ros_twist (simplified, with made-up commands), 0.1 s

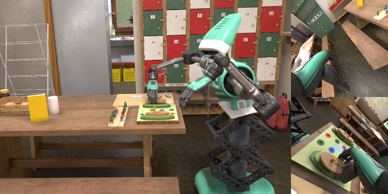R 498 -231 77, 0 0 -100, 6 100 0, 45, tips 15 17 124, 21 77 126, 4 76 125, -13 74 122, -28 73 109. L 374 544 285, -1 0 -100, -100 0 1, 96, tips 15 12 123, 21 -106 124, 4 -106 125, -13 -107 122, -28 -104 102. Base. Camera 626 1753 693, -3 -96 -29, -100 4 -3

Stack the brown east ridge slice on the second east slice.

right_twist: {linear: {x: 0.000, y: 0.000, z: -0.038}, angular: {x: 0.00, y: 0.00, z: 0.00}}
right_gripper: {position: 0.030}
right_thumb: {thumb_x: 0.000, thumb_y: 0.000, thumb_z: 0.000}
right_index: {index_x: 0.000, index_y: 0.000, index_z: 0.000}
right_middle: {middle_x: 0.000, middle_y: 0.000, middle_z: 0.000}
right_ring: {ring_x: 0.000, ring_y: 0.000, ring_z: 0.000}
right_little: {little_x: 0.000, little_y: 0.000, little_z: 0.000}
left_twist: {linear: {x: 0.000, y: 0.000, z: 0.000}, angular: {x: 0.00, y: 0.00, z: 0.00}}
left_gripper: {position: 0.096}
left_thumb: {thumb_x: 0.000, thumb_y: 0.000, thumb_z: 0.000}
left_index: {index_x: 0.000, index_y: 0.000, index_z: 0.000}
left_middle: {middle_x: 0.000, middle_y: 0.000, middle_z: 0.000}
left_ring: {ring_x: 0.000, ring_y: 0.000, ring_z: 0.000}
left_little: {little_x: 0.000, little_y: 0.000, little_z: 0.000}
cmd_vel: {linear: {x: 0.000, y: 0.000}, angular: {z: 0.00}}
